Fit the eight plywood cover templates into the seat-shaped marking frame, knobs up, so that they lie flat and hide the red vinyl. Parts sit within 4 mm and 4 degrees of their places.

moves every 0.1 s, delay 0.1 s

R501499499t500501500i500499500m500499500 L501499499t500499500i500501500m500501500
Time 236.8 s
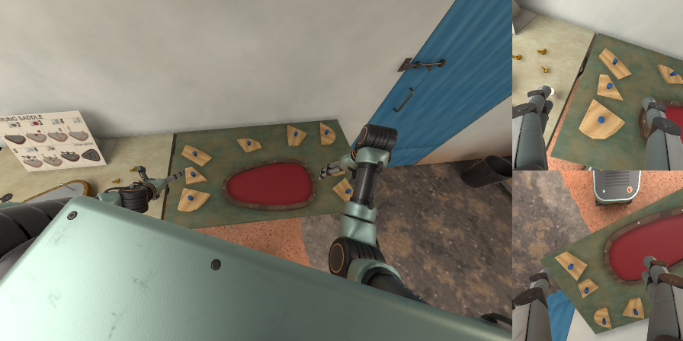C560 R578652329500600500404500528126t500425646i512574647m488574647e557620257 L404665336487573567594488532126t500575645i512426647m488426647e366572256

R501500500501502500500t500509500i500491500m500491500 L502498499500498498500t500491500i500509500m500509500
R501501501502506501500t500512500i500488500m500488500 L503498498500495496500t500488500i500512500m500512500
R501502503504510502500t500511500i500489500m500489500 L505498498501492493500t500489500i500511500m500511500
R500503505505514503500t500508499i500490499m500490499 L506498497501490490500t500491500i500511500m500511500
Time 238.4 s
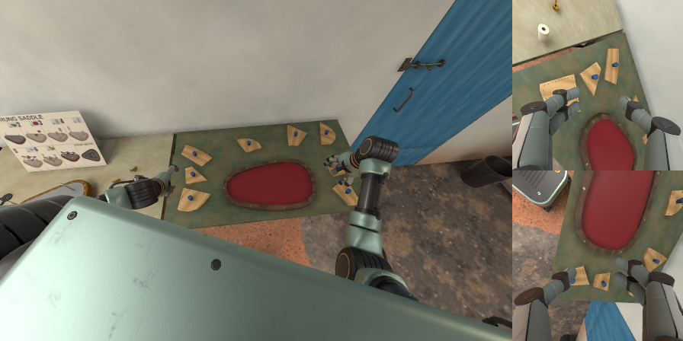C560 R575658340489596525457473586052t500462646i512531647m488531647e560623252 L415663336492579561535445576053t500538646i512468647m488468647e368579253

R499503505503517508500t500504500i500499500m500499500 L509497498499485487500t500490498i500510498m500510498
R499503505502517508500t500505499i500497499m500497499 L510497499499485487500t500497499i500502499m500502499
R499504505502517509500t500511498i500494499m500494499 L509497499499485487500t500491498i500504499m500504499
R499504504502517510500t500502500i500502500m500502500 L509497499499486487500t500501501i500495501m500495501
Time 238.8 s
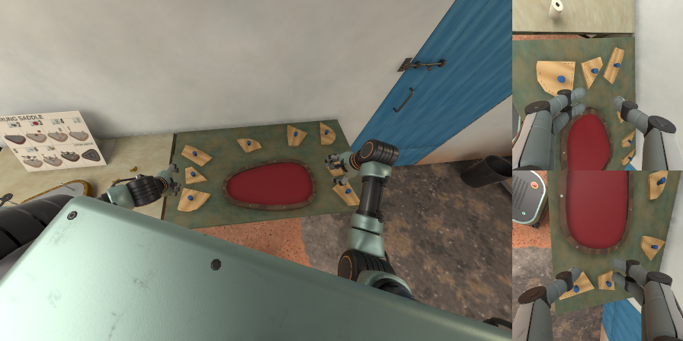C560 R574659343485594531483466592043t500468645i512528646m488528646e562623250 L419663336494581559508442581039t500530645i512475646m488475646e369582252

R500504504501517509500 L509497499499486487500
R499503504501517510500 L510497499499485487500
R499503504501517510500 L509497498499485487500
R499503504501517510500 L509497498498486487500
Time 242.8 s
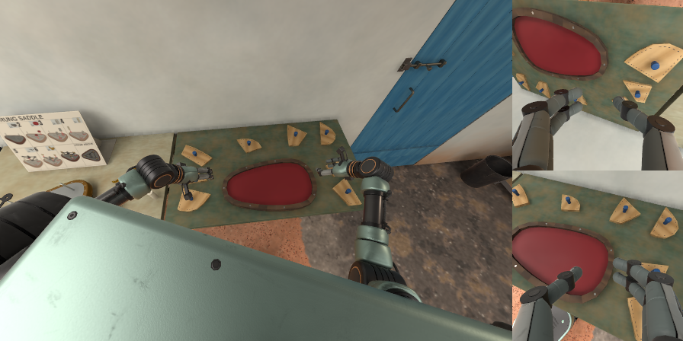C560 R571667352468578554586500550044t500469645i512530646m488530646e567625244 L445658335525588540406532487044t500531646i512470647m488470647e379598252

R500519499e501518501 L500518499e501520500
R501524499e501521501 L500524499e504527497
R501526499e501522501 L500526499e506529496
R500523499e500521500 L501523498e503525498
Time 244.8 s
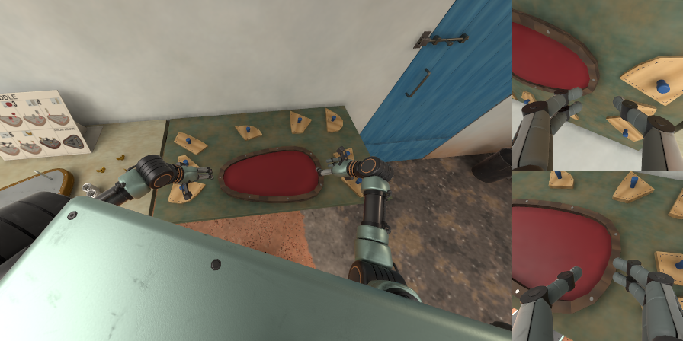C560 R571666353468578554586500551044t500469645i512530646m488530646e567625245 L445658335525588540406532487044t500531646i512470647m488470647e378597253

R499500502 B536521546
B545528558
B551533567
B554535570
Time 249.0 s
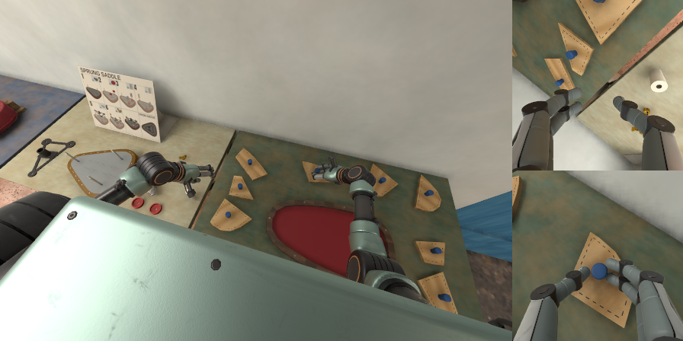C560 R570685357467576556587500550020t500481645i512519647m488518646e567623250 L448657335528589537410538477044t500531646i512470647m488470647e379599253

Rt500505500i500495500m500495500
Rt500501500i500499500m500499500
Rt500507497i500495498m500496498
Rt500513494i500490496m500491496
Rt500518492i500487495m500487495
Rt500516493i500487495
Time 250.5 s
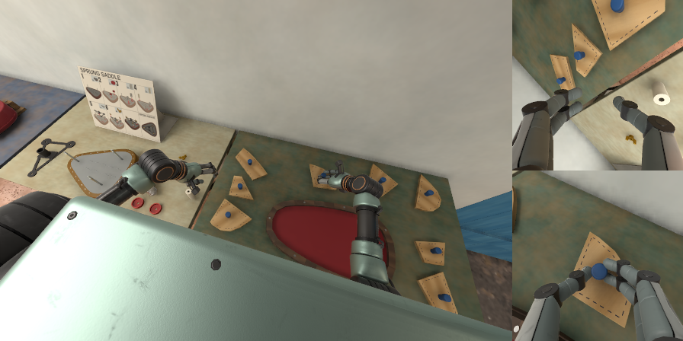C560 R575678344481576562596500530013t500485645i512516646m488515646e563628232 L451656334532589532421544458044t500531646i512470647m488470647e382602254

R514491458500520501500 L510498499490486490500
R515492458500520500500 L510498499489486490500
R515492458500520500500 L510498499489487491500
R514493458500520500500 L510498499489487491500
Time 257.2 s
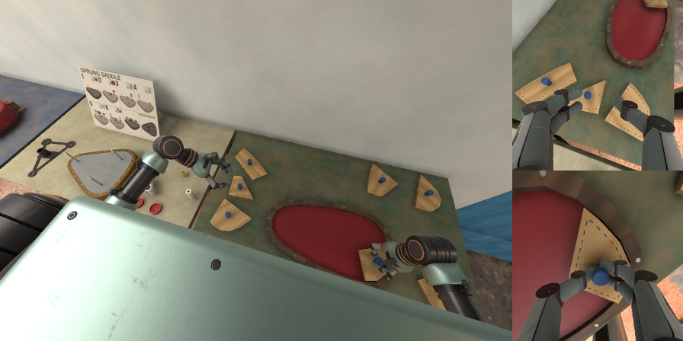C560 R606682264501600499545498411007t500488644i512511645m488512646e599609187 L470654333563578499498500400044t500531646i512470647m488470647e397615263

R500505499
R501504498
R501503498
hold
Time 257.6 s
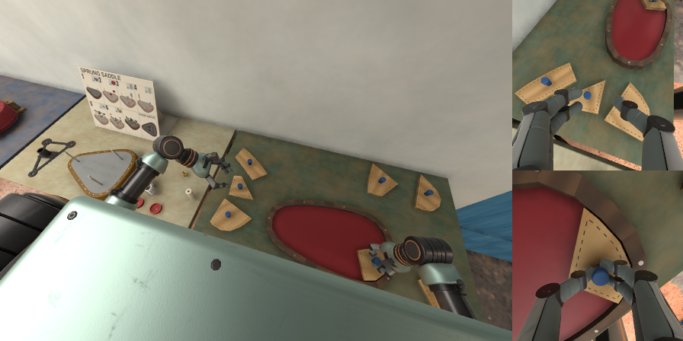C560 R606684264501600499545499411007t500488644i512511645m488512646e597610187 L470654333563578499498500400044t500531646i512470647m488470647e397615263

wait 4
Rt500506497i500495498m500495498
R500500499t500499500i500499500m500499500
Rt500498500i500502500m500502500
Rt500497500i500503500m500503500
Rt500496500i500504500m500504500
Rt500491501i500509501m500510501
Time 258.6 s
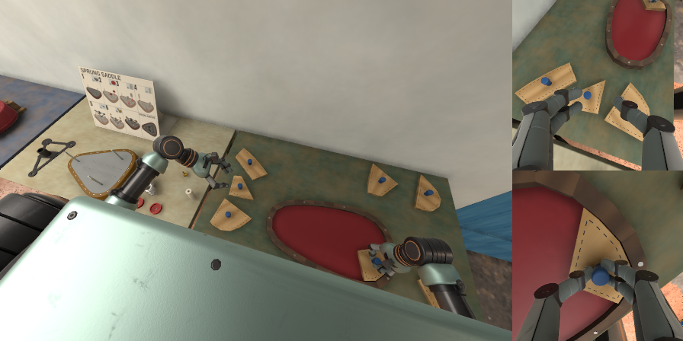C560 R606685264501600499545499411010t500486644i512513645m488513646e597610187 L470654333563578499498500400044t500531646i512470647m488470647e397615263

Rt500481502i500518501m500518501
Rt500479501i500520500m500520500
Rt500481501i500518500m500518500
Rt500486500i500507500m500508500
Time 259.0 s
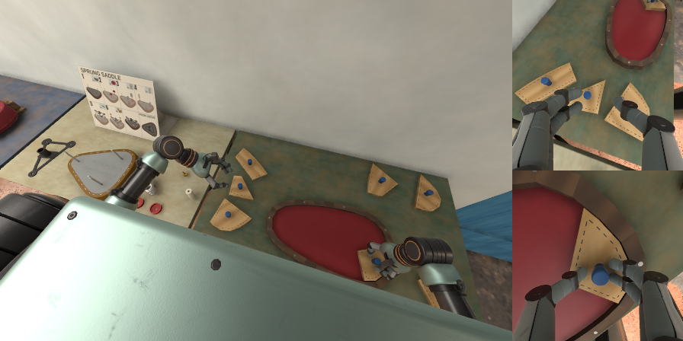C560 R607684264501600499545499411037t500473645i512527646m488527646e598610187 L470654333563578499498500400044t500531646i512470647m488470647e397615263

R500500499i500498500m500499500
R500499499m500495501
R499496500t500504500i500497500m500497500
R499494500t500514499i500494499m500493499
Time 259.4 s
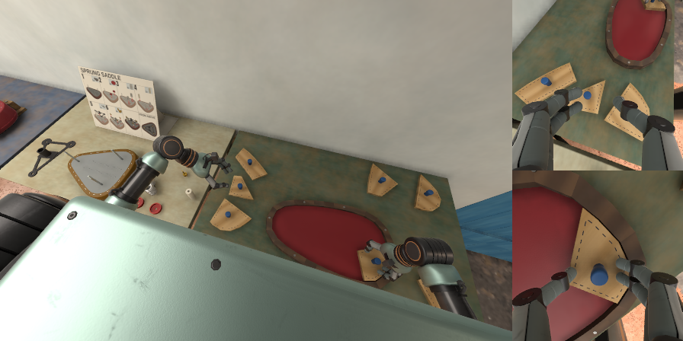C560 R606684264501600499545499411055t500460645i512532646m488533647e598609187 L470654333563578499498500400044t500531646i512470647m488470647e397615263

R500494499t500522496i500489498m500489497
Rt500520496i500488498m500488498
Rt500498501i500501501m500501501
Rt500490503i500506502m500506502
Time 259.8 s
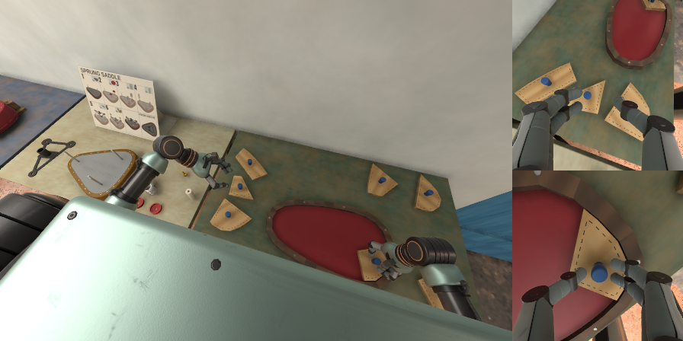C560 R606683264501600499545499411024t500481642i512522645m488522644e599609187 L470654333563578499498500400044t500531646i512470647m488470647e397615263

hold
hold
R499486500t500498501 L497504490500501500500
R499474500500499500500i500501500 L494510481500503500500
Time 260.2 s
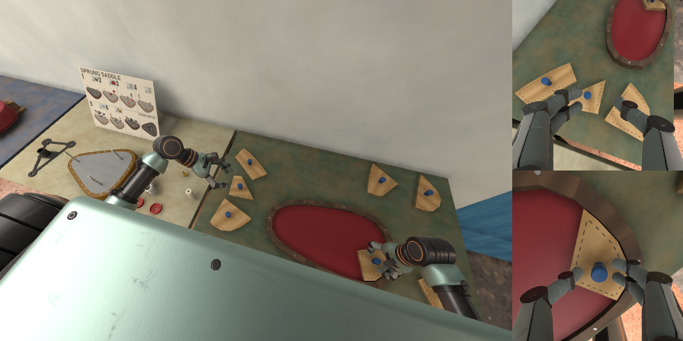C560 R606683264501600499545499411042t500470645i512529647m488529646e599609187 L470654333563578499498500400044t500531646i512470647m488470647e397615263

R496469503501494498500 L492517471500505500500
R492474507503490496500 L491521466500506500500
R489479511504486495500 L490525462500506500500
R488484512504483494500 L491526463500506500500
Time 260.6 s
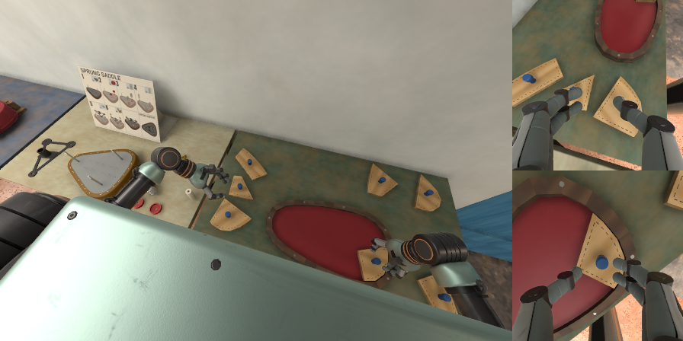C560 R605672265503600501551499414044t500469646i512530647m488529646e605604186 L467660323562578495492500400044t500531646i512470647m488470647e393612256

R487487513504482494500 L494526467500505500500
R487488513505482494500 L496525473500504500500
R488490513506483495500 L499521482500503501500
R488491512506483495500 L501516490
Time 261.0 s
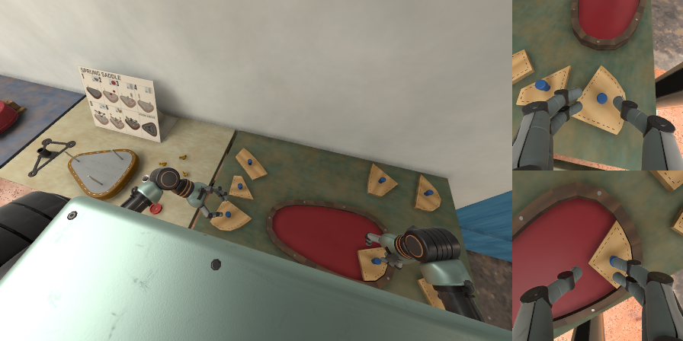C560 R600666271511599509571499429044t500469646i512530647m488529646e597610187 L465671309562578490485500401044t500531646i512470647m488470647e392611245

R488492513506482496500 L502509496
R488492513506482496500
R488492513507482496500
R488492513507483497500
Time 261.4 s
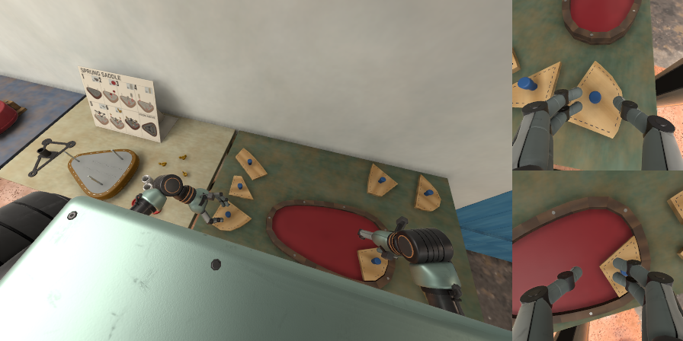C560 R595663277513597520586499449044t500469646i512530647m488529646e590614186 L465676307561578490483500401044t500531646i512470647m488470647e395613243

R489493513507483498500
R489494513507483498500
R488494512507482498500
R488494512508482499500
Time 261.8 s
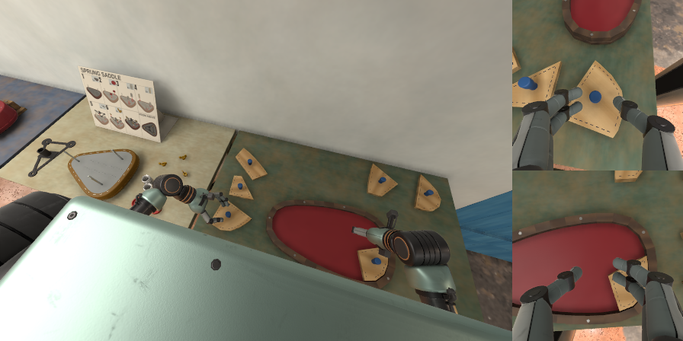C560 R591660283510594532596499471044t500469646i512530647m488529646e586615185 L465676307561578490483500401044t500531646i512470647m488470647e396613243

R489494513508482499500
R490494513507483500500
R489494513507483500500
R490494513508483501500
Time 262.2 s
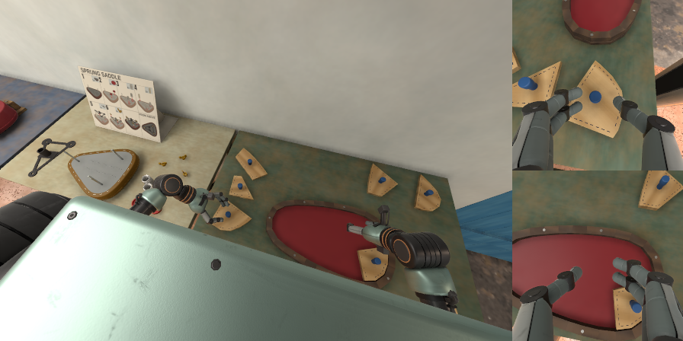C560 R586658289502590543600499496044t500469646i512530647m488529646e587614184 L465675307561578490483500401044t500531646i512470647m488470647e396613243

R491495510507486501500
R494497507505490501500
R497498504
R499499501501498500500
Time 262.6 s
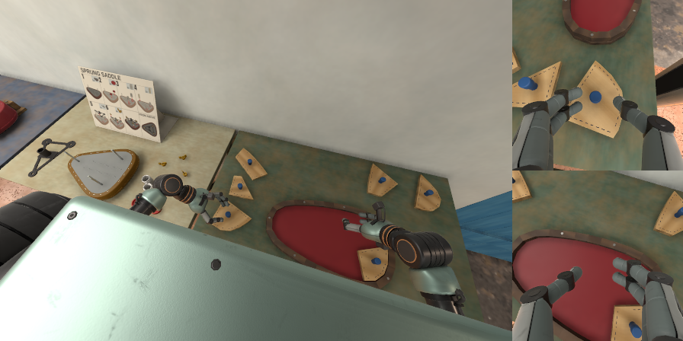C560 R582656293492586551599500516044t500469646i512530647m488529646e590613184 L465675307561578490483500401044t500531646i512470647m488470647e395613243

hold
hold
hold
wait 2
L503507499t500495500i500505500m500505500
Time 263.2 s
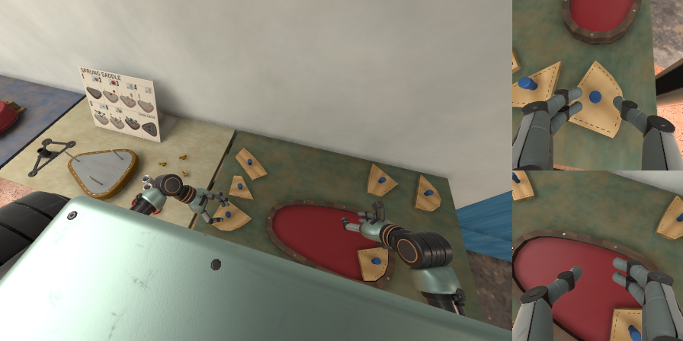C560 R582656294491585551598499518044t500469646i512530647m488529646e590612184 L465675307561578490483500401044t500531646i512470647m488470647e395613243

L506515498500501499500
R500499500 L507519498t500495500i500505500m500505500
L506517499t500495500i500505500m500505500
L504513499t500495500i500505500m500505500
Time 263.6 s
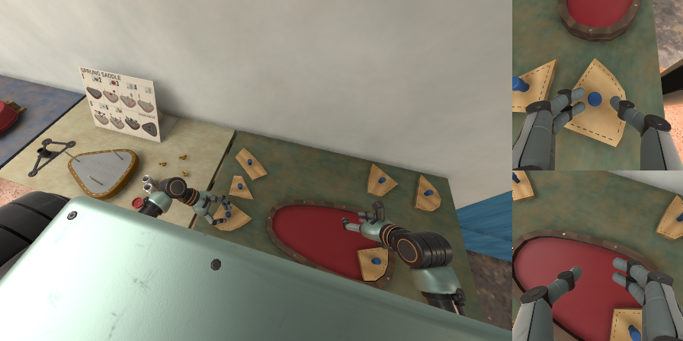C560 R582656294491585551598499518044t500469646i512530647m488529646e590613184 L467682306562578489483500402034t500526646i512475647m488475647e401617241

L503508499t500495500i500505500m500505500
L501504499t500495500i500505500m500505500
Lt500495500i500505500m500505500
Lt500495500i500505500m500505500
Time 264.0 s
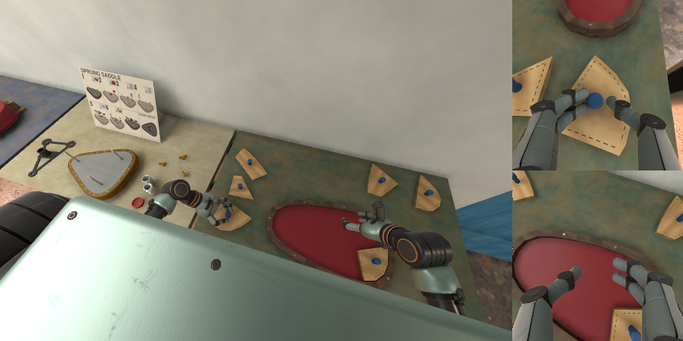C560 R582656294491585551598499518044t500469646i512530647m488529646e590613185 L468685306562578489483500402021t500519646i512481647m488481647e405619241

Lt500495500i500505500m500505500
Lt500495500i500505500m500505500
Lt500496498i500502499m500502499
Lt500490495i500507497m500507497
Lt500484492i500512495m500512495
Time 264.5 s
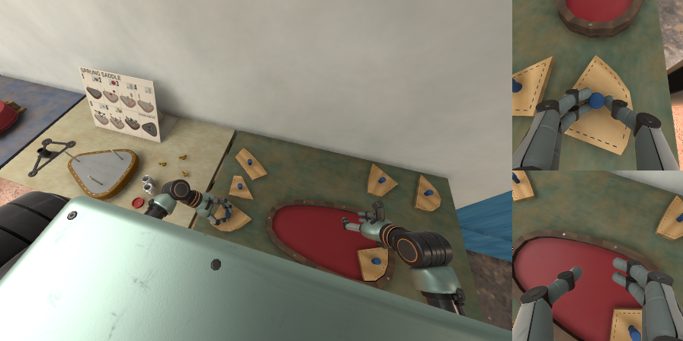C560 R582656294491585551598500518044t500469646i512530647m488529646e590613185 L468685306562578489483500402016t500517646i512484647m488484647e405619241

Lt500483493i500513495m500513495
Lt500484493i500513495m500513495
hold
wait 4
L499499500
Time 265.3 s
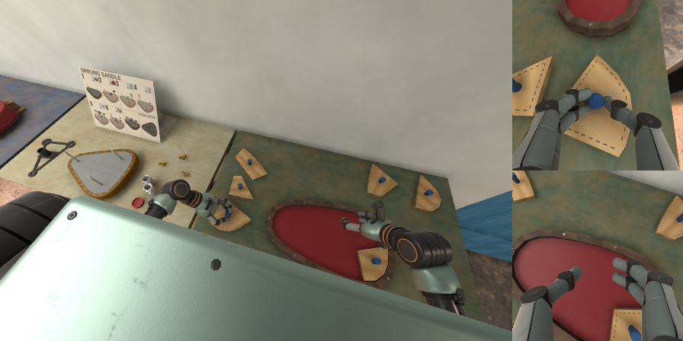C560 R582656294491585551598499518044t500469646i512530647m488529646e590613185 L468685306562578489483500402013t500515645i512485646m488485646e405619241

hold
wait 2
R498499501501497500500 L501491502500496500500
R496498504502494501500 L501482505500493500500
R495497506504491501500 L502476509500489500500
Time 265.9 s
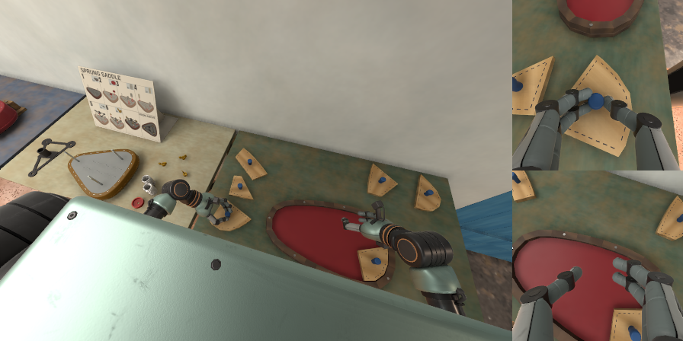C560 R582656294490585552598499519044t500469646i512530647m488529646e590613185 L468684307562578490484500401013t500515645i512485646m488485646e404618241

R493497507504489501500 L502474511500486500500
R493497508504489502500 L503474513500484500500
R493496508505489502500 L503474513500484500500
R494496508505489502500 L503477512501485500500
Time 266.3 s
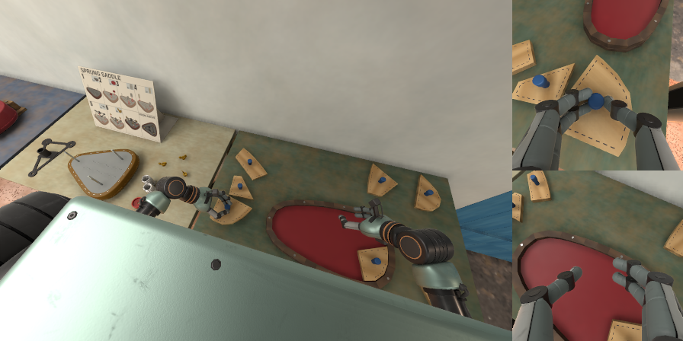C560 R579655297481582554594500533044t500469646i512530647m488529646e592612186 L469674311562578501503500400013t500515645i512485646m488485646e398615240

R494497508504489502500 L503481509501488500500
R495498506503492502500 L502490504500493499500
R496498503502495501500 L501496501
R498498501
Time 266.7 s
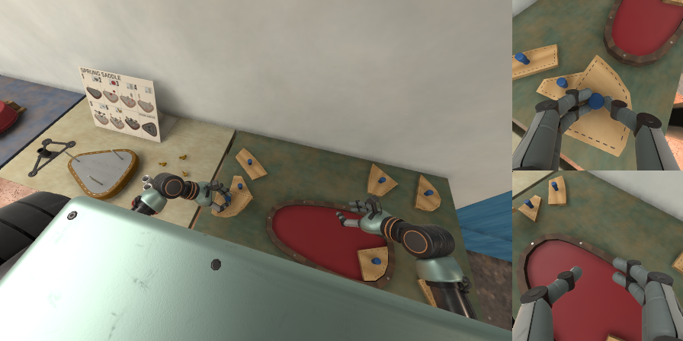C560 R576654300471578555589500546044t500469646i512530647m488529646e594613189 L470667316561578512519500402013t500515645i512485646m488485646e395612240

R499499500
hold
hold
hold
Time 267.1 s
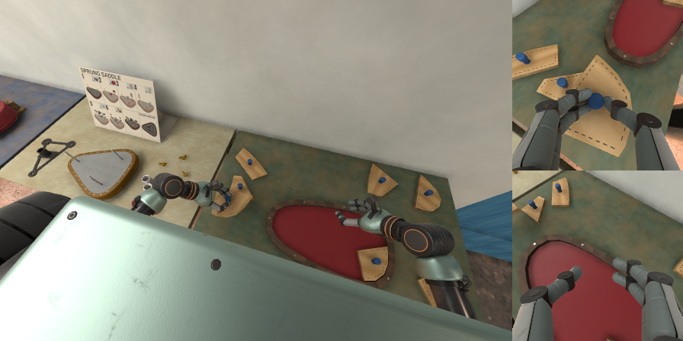C560 R576654301470578555588500548044t500469646i512530647m488529646e594613189 L470667316562578512520500402013t500515645i512485646m488485646e395612240

B501497499
B502490497
B503482495
B504475493
L504498499 B505468492
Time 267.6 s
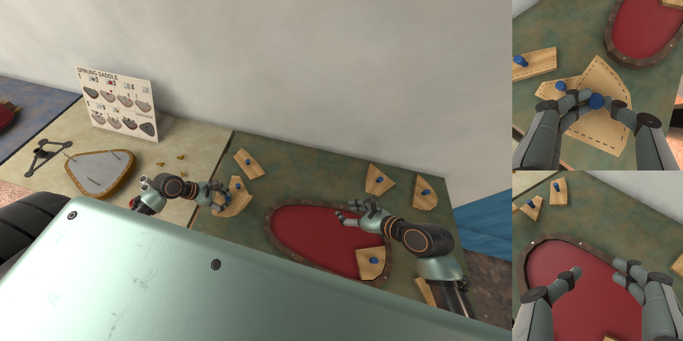C560 R577653301471578555588500547044t500469646i512530647m488529646e596613189 L471667315562577512520500402013t500515645i512485646m488485646e397612240

B506461490
B507455488
B508449486
B509445485
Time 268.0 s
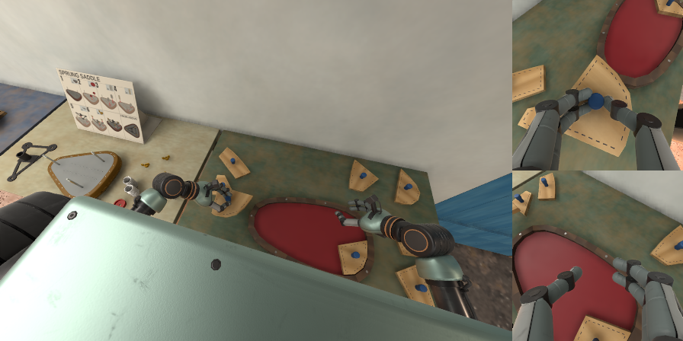C560 R576654301470578555588500547044t500469646i512530647m488529646e595613189 L471667316562578512520500402013t500515645i512485646m488485646e395612240

B510439484
B510434482
B510430481
B511428480
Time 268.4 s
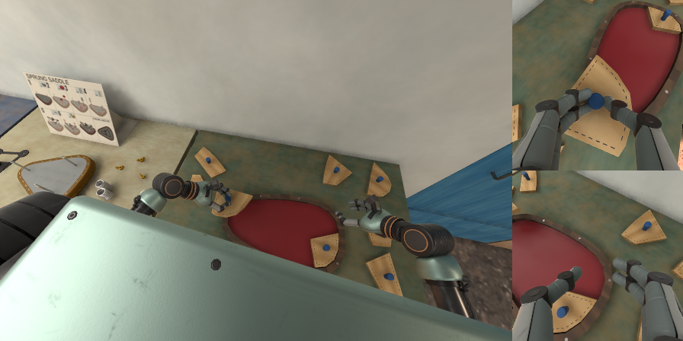C560 R576654301470578555588500548044t500469646i512530647m488529646e595613189 L471667316562578512520500402013t500515645i512485646m488485646e396612240

B511427480
B511426480
B511426480
B512426480
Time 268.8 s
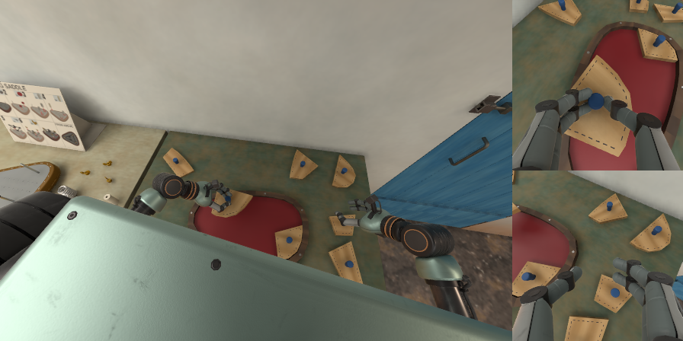C560 R576654301470578555588500548044t500469646i512530647m488529646e598613188 L470667316562578512520500402013t500515645i512485646m488485646e399612240

Lt500485494i500514494m500514494 B511426480
B511426480
B511429480
B511431481
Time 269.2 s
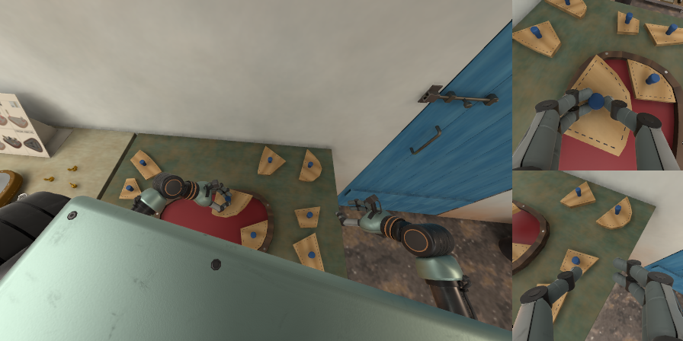C560 R576654301470578555588500548044t500469646i512530647m488529646e598613188 L470667316562578512520500402013t500515645i512485646m488485646e399612240

B510436483
B509440484
B508447485
B507451487
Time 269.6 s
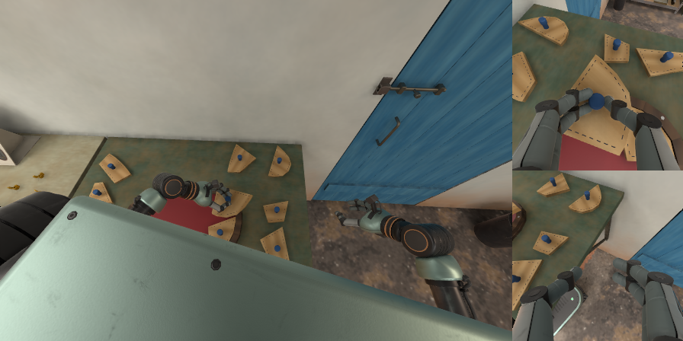C560 R575654301470578555588500548044t500469646i512530647m488529646e593613189 L470667316561578512520500402013t500516645i512485646m488485646e394612240

Li500512495m500512495 B507457488
B506463490
B505469491
B504477494
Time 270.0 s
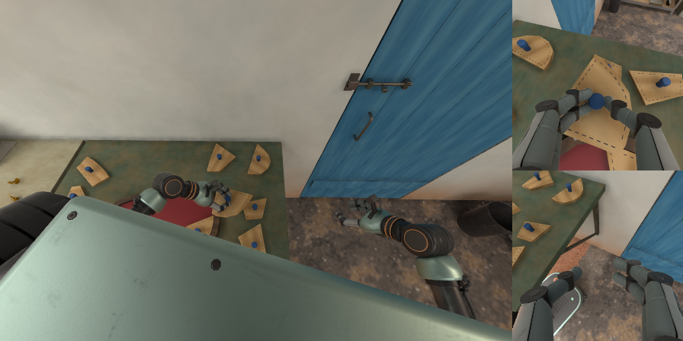C560 R576654301470578555588500548044t500469646i512530647m488529646e594613190 L470666316562578512520500402013t500516645i512485646m488485646e394612240

B503485496
B502492498
hold
hold
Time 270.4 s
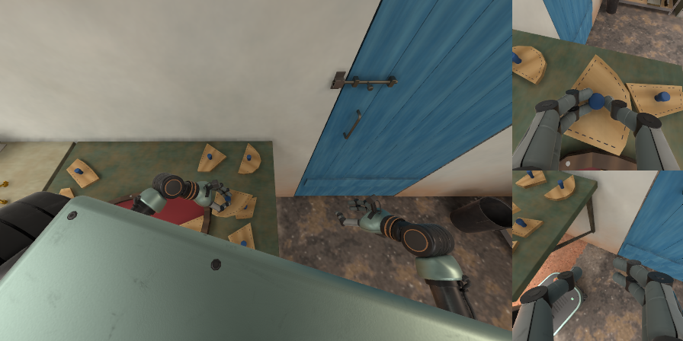C560 R575654301470578555588500548044t500469646i512530647m488529646e593613189 L470666316561578512520500402013t500516645i512485646m488485646e394612240

hold
hold
hold
L498499499500496500500
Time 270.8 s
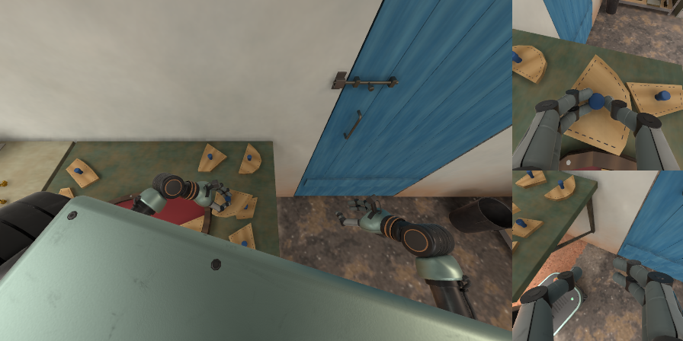C560 R576654301470578555588500548044t500469646i512530647m488529646e594613189 L470667316562578512520500402013t500516645i512485646m488485646e395612240

L493499498500492500500
L489499497500487500500
L487499497500484500500
L486499497500482500500
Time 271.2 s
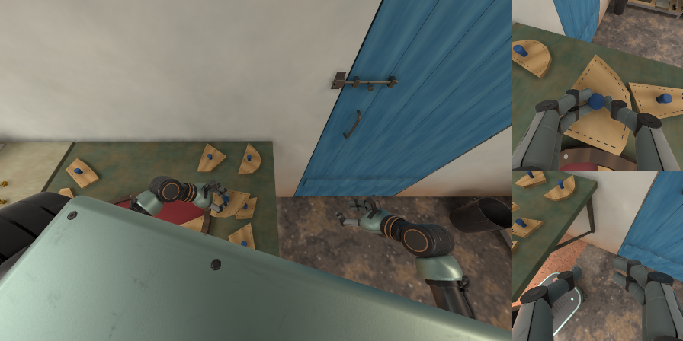C560 R576654301470578555588500548044t500469646i512530647m488529646e594613189 L468667315560578518529500404013t500516645i512485646m488485646e391609238

L486499498500482500500
L486499498500481500500
L486499498500480500500
L486500497500480501500
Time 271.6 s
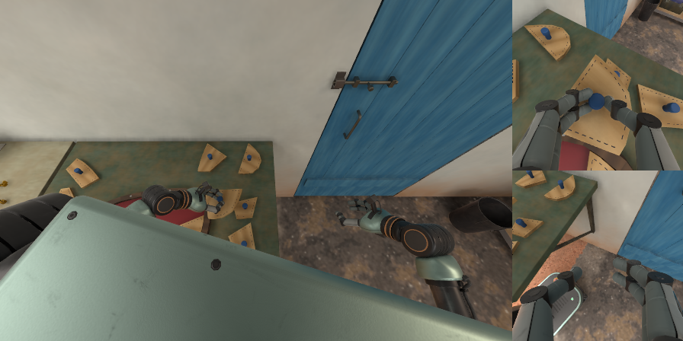C560 R576654301470578555588500548044t500469646i512530647m488529646e594613189 L462666315553578533553499415013t500516645i512485646m488485646e386602234

L486500497501481500500
L486500498501481500500
L486499498500480500500
L486499498500480500500
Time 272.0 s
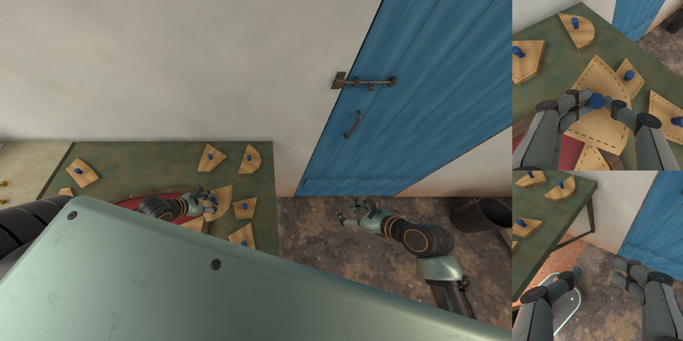C560 R576654301470578555588500548044t500469646i512530647m488529646e594613189 L456667315542578546574500433013t500516645i512485646m488485646e385598227

L486500498500481500500
L486500499500481500500
L486501498500481500500
L486501498500480500500
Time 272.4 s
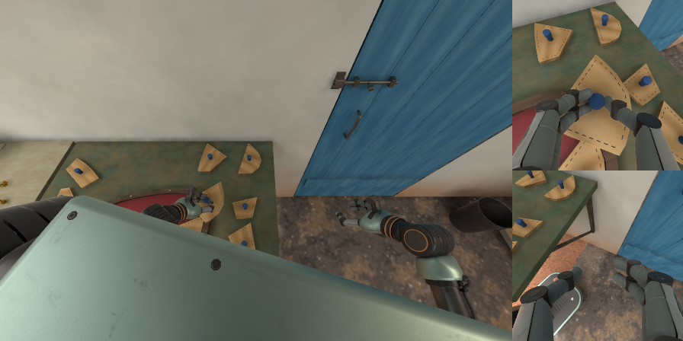C560 R576654301470578555588500548044t500469646i512530647m488529646e594613189 L450667315528578556590499455013t500516645i512485646m488485646e389598220

L486501498500480501500
L486501499500481501500
L486501499500481500500
L486501499500480500500
